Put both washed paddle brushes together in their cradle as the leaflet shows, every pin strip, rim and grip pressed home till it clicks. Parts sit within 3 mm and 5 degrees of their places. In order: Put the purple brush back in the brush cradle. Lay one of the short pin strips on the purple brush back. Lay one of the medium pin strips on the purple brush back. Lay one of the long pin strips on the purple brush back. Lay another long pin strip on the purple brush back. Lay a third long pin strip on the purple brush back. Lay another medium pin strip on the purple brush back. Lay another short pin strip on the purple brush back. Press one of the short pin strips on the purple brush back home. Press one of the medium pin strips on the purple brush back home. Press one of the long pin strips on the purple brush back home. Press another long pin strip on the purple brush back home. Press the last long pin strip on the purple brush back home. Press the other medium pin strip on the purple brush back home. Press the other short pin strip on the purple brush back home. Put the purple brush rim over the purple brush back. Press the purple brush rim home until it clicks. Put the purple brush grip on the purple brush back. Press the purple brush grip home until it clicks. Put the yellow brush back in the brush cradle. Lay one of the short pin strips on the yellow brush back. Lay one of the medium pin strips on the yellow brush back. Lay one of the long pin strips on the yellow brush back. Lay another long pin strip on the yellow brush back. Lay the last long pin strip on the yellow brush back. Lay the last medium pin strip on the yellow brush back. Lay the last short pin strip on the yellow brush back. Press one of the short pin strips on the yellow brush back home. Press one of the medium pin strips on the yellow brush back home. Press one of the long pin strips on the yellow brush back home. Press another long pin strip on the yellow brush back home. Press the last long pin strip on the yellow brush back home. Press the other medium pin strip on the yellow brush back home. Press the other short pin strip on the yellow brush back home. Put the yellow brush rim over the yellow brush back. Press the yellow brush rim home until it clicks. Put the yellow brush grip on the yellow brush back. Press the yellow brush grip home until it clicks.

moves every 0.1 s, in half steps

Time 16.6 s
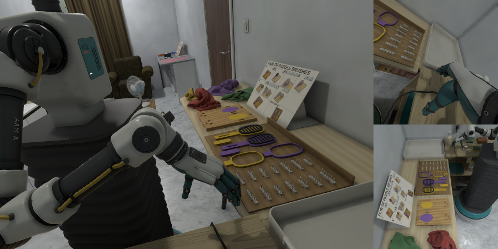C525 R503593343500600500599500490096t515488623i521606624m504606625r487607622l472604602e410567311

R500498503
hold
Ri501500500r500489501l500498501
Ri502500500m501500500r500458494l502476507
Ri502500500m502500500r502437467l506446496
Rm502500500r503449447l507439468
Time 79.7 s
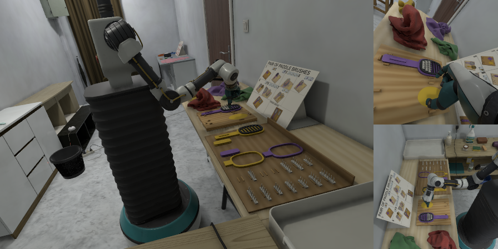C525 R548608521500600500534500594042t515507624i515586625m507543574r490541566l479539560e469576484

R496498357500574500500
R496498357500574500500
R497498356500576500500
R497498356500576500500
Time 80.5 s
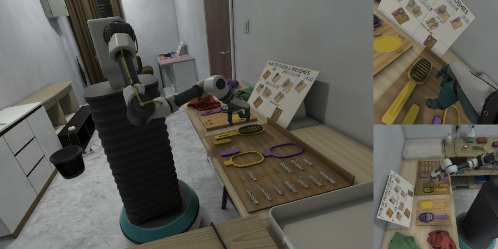C525 R547608462501600501599499516042t515507624i515586625m507543574r490541566l479539560e449565428

R497498358499576502500
R498498357500576500500
R500498355500576500500
R498498357500576500500
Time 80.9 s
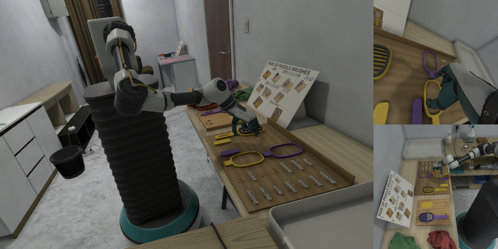C525 R547608436500600501595500470042t515507624i515586625m507543574r490541566l479539560e449547412

R497496356499576502500
R496496357497576500500
R497496358498576499500
R497500358500576500500
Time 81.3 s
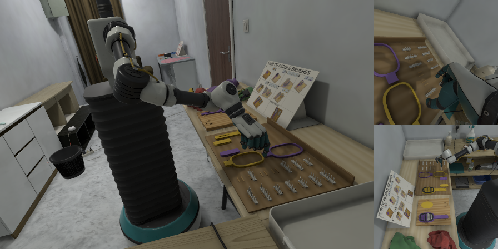C525 R547608406501600500567500425042t515507624i515586625m507543574r490541566l479539560e453535406

R498504361499574502500
R495518379499564502500
R494534408500550500500
R494546442500534500500
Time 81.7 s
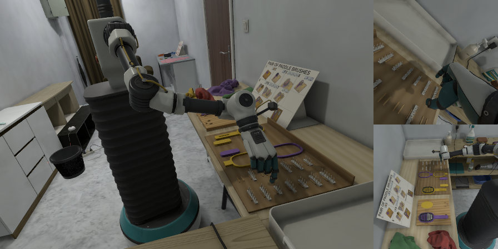C525 R547612378501600501524501403042t515507624i515586625m507543574r490541566l479539560e460545414

R496548475499518502500
R498540496499508502500
R498528506
R500514507
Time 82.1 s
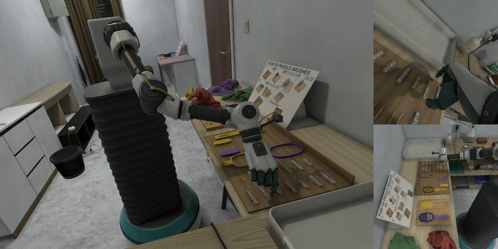C525 R547620376500600501518501402042t515507624i515586625m507543574r490541566l479539560e465553423

hold
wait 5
R498496503
hold
hold
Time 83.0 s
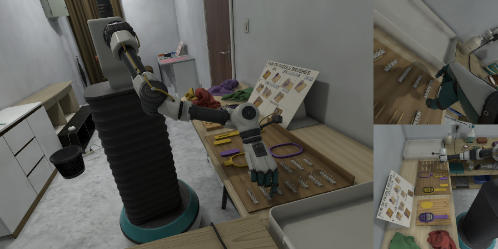C525 R547621376500600500518500402042t515507624i515586625m507543574r490541566l479539560e465554424

R499504502
R500514500
R499520502
R499518502
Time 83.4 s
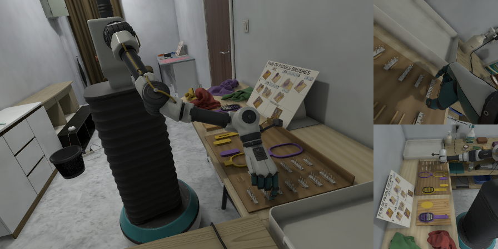C525 R547624376500600500518501402042t515507624i515586625m507543574r490541566l479539560e467555426

R499508502
R498502503
hold
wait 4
Rt500505500i500495500
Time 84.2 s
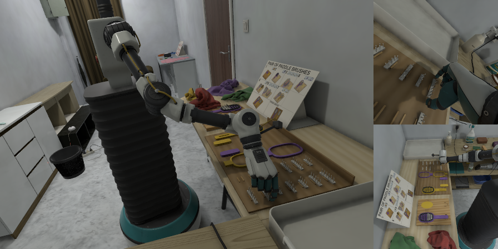C525 R547626376500600500518500402042t515507624i515586625m507543574r490541566l479539560e467556427

hold
Rt500505500i500495500
Rt500504500i500495500
Rt500504500i500495500
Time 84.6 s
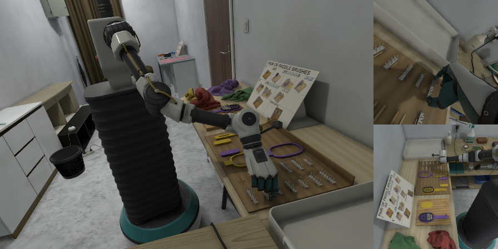C525 R547626376500600500518500402035t515512624i515581625m507543574r490541566l479539560e467556427

Ri500495500
Rt501504500
Rt501510499i501491499m500500497r500500497l500500497
Rt501515498i502486498
Rm500500497
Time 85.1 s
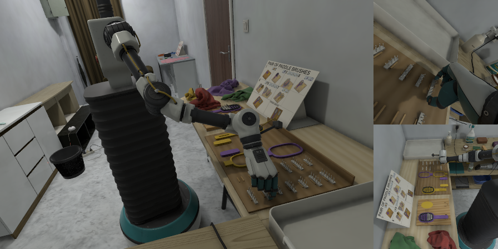C525 R547626376500600500518500402032t515514624i515578625m507543572r491541564l479539557e467556427

Rt500516498i501484497m500500497r499500497l501500498
Rm500500497l501501498
Rt501515498m500500497r500500497l501501498
Ri502485498m500500497r500500497l500500498
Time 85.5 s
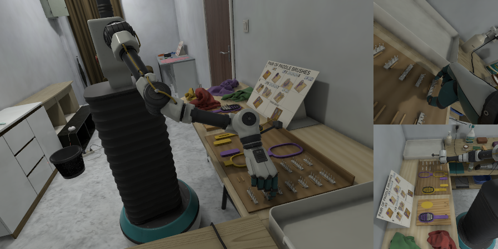C525 R547626376500600500518500402031t515514624i514578625m507543568r490541561l479540555e467556427

hold
R498494503m500500497r500501497l500500498
R498482503
R498464503
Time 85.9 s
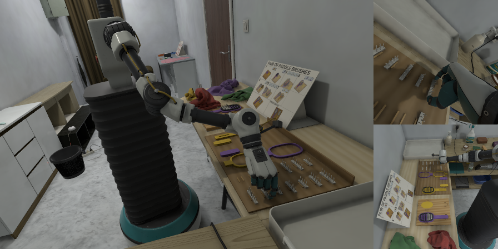C525 R547625376500600500518500402031t515514624i515578625m507543565r490541558l479540553e467556427

R498444506498496499500m500501498r500501498l500501499
R500430517498490499500
R500430549500474500500
R502440584502458501500
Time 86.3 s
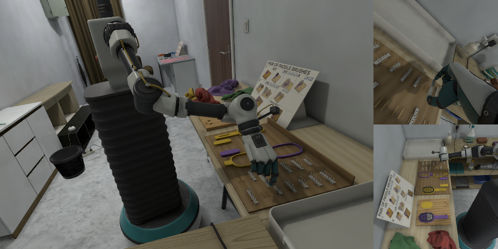C525 R547613380501600499527499404032t515514624i515578625m507544563r490542556l478541552e460548416

R501462616502444501500
R502480632502436501500
R501492640502430501500
R504496640502428501500
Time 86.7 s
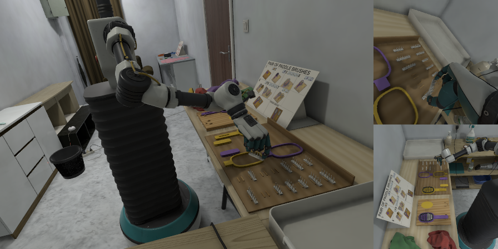C525 R548608405500600499565499424032t515514624i515578625m507544563r490542556l478541552e454538408

R504498640502428501500
R505498638502430501500
R507498639503430500500
R507496639501430498500
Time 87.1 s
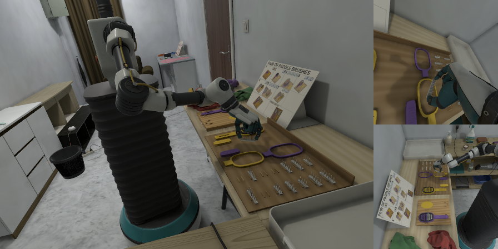C525 R548608433500600500593500464032t515514624i515578625m507544563r490542556l478541552e450548413

R507496639501430498500
R507498639500428500500
R506498637500430500500
R505498636500430500500
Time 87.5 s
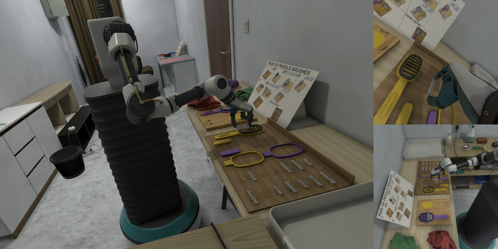C525 R549608461500600500599500514032t515514624i515578625m507544563r490542556l478541552e450565429

R505498636500430500500
R503498637500430500500
R503498637500430500500
R503496637500430500500
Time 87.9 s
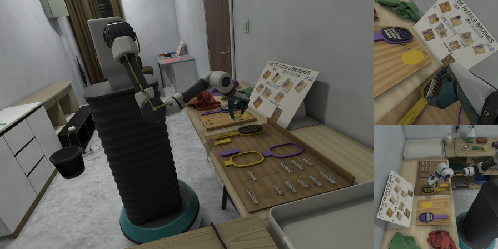C525 R550608489500600499581500559032t515514624i515578625m507544563r490542556l478541552e457576452

R505496636500430500500
R505496636500430500500
R505498636500430500500
R503496637500430500500
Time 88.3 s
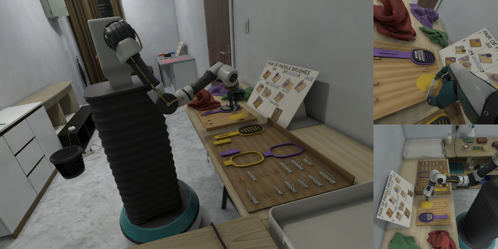C525 R551608514500600499548501588032t515514624i515578625m507544563r490542556l478541552e468577478

R503498634500432500500
R502500626500434500500
R500506608500444500500
R501512589501454498500
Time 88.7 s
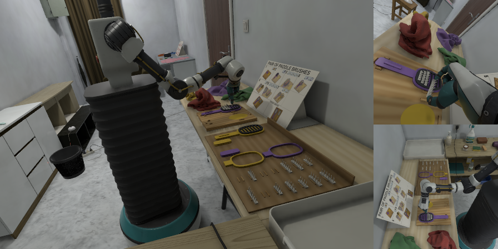C525 R552609543500600499498501600032t515514624i515578625m507544563r490542556l478541552e479567500

R499522560501468498500
R497526535501482498500
R497524515500492500500
R498514506
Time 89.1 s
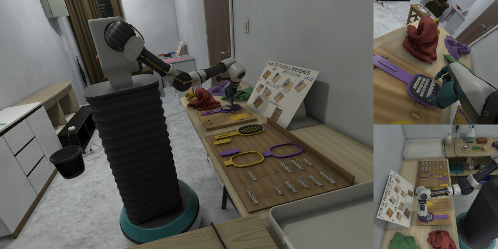C525 R551614552500600499482501598032t515514624i515578625m507544563r490542556l478541552e484561507

R499506502
hold
hold
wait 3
R497498498
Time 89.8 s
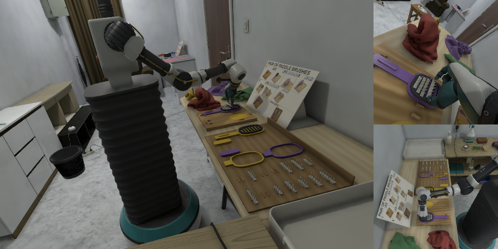C525 R552615552500600499481501598032t515514624i515578625m507544563r490542556l478541552e484561507

hold
hold
hold
R497500500
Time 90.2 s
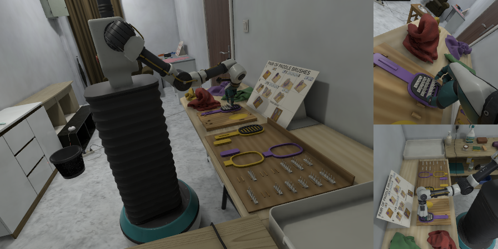C525 R552616552500600499481501598032t515514624i515578625m507544563r490542556l478541552e484561507

R497504500
R497506500501502498500
R497504500
R497502500500500500500
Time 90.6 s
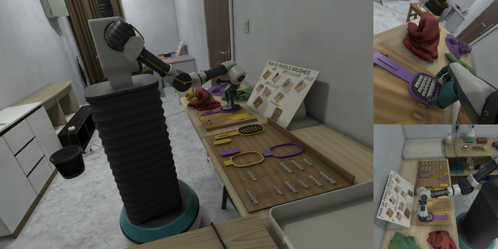C525 R552617552501600500482500598032t515514624i515578625m507544563r490542556l478541552e483561506

R497502500
R499504502
R497506500
R497504500
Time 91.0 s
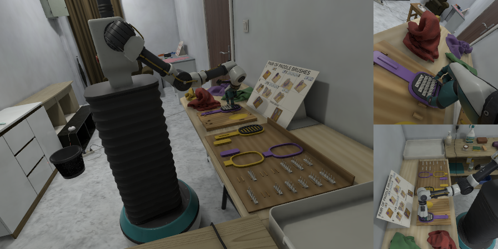C525 R552619552500600500482500598032t515514624i515578625m507544563r490542556l478541552e484561507

hold
hold
hold
Rt501508499i500492499
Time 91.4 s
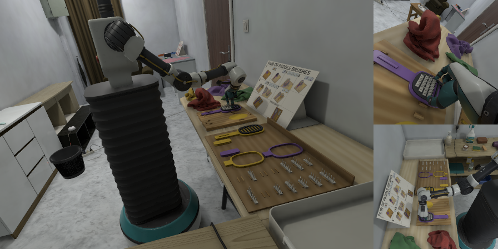C525 R552619551500600500482500598032t515514624i515578625m507544563r490542556l478541552e484561506

R497498500t499500500i500499500
Rt500498500i500502500
Rt500496500i500504500
Rt500494500i500506500m500499503r500499502l500500502
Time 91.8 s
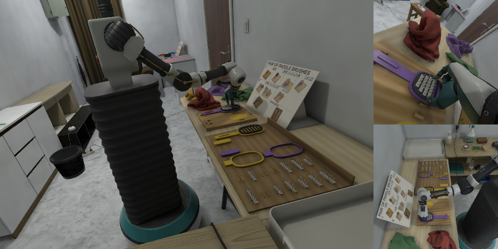C525 R552619551500600500482500598037t515511624i515581625m507544563r490542556l478541552e484561506

Rt500496500i500506500m500499506r500497503l500499504
Ri500503500m500498507r500499506l500499503
R499490502m500500506l501498503
R499476502m500501505r500499503l501499503
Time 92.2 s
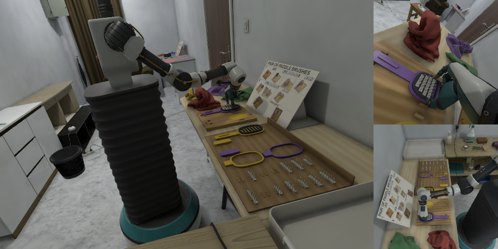C525 R552619551500600500482500598041t515508624i515585625m507542570r490540561l478540555e484561506

R499458494500504500500m500501504r500500502l501499503
R498446479500512500500t500501500r500500502
R501450450500526500500t500499500i500501500r500500502l500500502
R507464414500544500500r500500502
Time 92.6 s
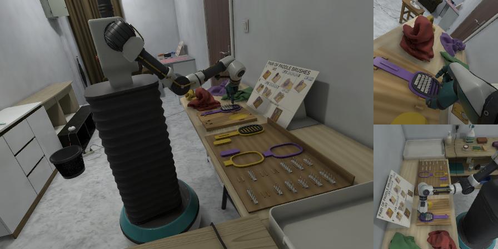C525 R552609545500600500495500600042t515508624i515586625m507543574r491540564l479539559e481565503

R509482386500558500500t500499500
R510490372500568500500
R506496370500570500500
R505498369500570500500
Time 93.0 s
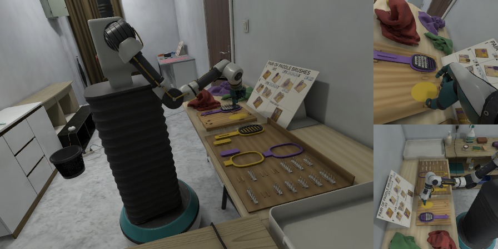C525 R554608522500600500535500594043t515507624i515586625m507543574r491540565l479539559e473574483

R503498367500570500500
R499496370500568500500
R498496368500568500500
R495498364500570500500
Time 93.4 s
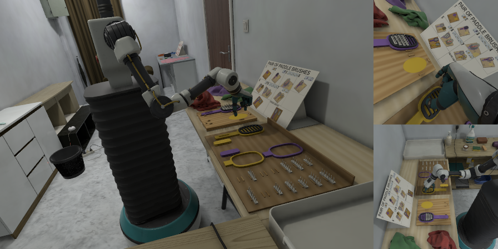C525 R555608491500600500579500561043t515507624i515586625m507543574r491540565l479539559e463576458

R491498367500570500500
R490498365500570500500
R489498367500568500500
R488498369500568500500
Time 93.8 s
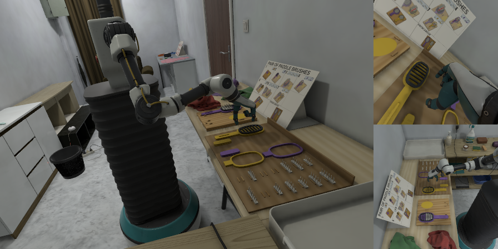C525 R553608463500600501599500516043t515507624i515586625m507543574r491540565l479539559e454568435

R484498366497570500500
R483496365497570500500
R480496366500570500500
R477498363500570500500
